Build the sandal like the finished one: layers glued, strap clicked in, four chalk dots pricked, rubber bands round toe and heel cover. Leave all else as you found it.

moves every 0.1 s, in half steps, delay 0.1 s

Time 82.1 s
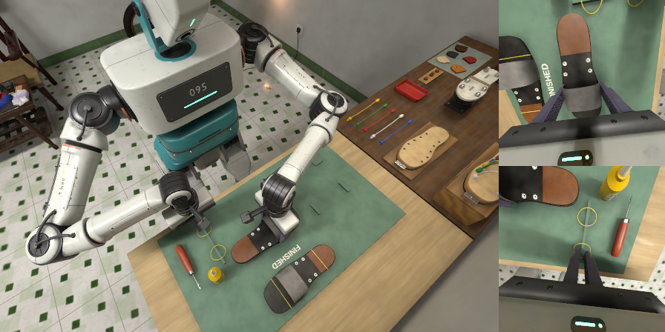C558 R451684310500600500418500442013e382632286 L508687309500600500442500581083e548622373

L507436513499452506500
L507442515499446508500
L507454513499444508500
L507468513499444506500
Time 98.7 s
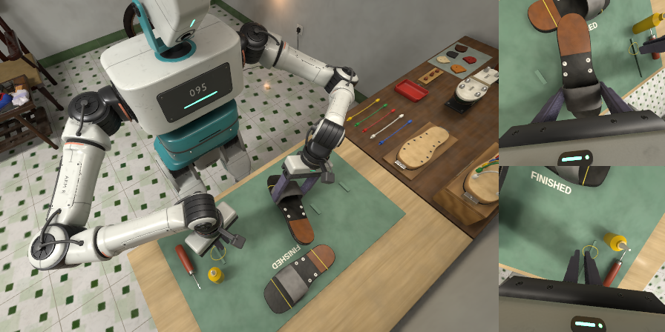C558 R468680295502600501430503429013e394622281 L519676330470594482407467482083e566630410

R477522484498526504500 L500508500479568488500
R489512493500514502500 L500508500477566488500
R496502498 L500506502477566488500
L500506502479568488500
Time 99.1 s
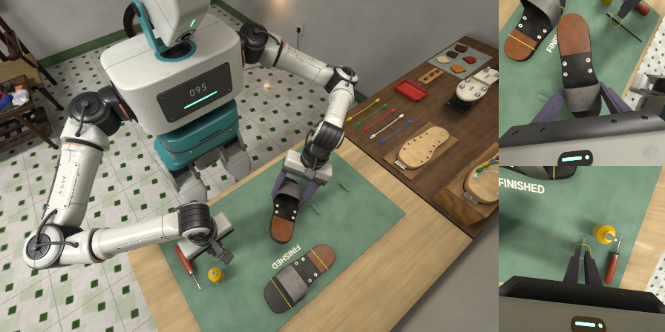C558 R464684292500600501419500442013e390624282 L519678330470594482409477535083e566631411

L500506500479566488500
L500506500481558488500
L500506500483550490500
L500506500487538493500
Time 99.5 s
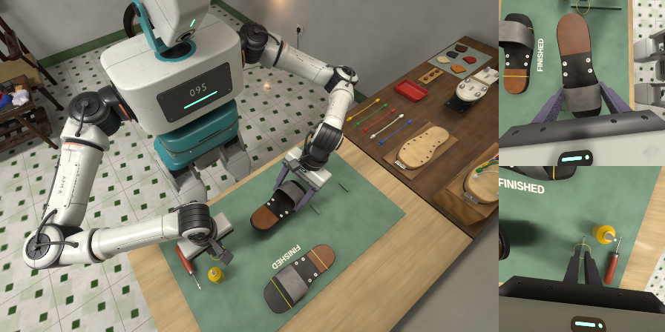C558 R464684292500600501419500442013e390624282 L519679331470594483431491572083e566631411

L500510500490528495500
L500514500
L500518500498504500500
L500512500
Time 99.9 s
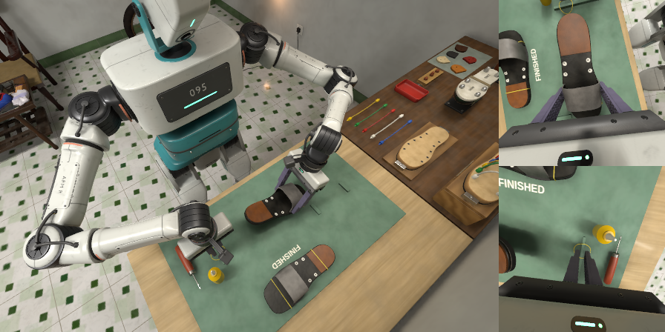C558 R464684292500600501419500441013e390624282 L519682330470594482448499585083e566631412

hold
hold
R498524500
R498544502
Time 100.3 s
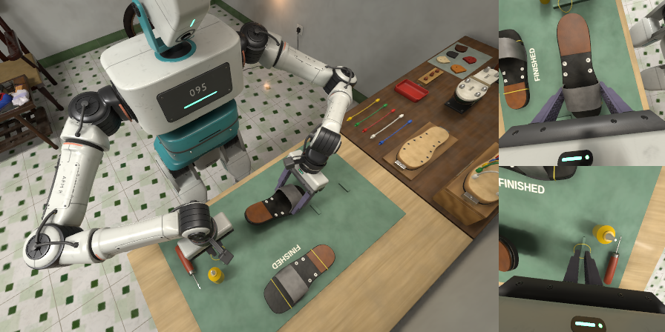C558 R464685292500600500419500441013e390624282 L519683330470594482448500586083e566632412

R498544502
R500532500498500500540
R500518502498500500540
R500506500500500500540 L500500500500502500500
